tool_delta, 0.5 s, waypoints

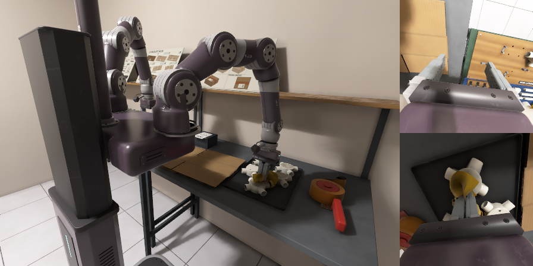R 267 404 685, -9 99 -11, -76 0 65, 7. L -296 269 1085, 0 100 0, -77 0 64, 94. Base. Camera 456, 1 30 95, 100 -2 0

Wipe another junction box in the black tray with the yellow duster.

R540512509500500500499 L500501500500500500500 B500500500
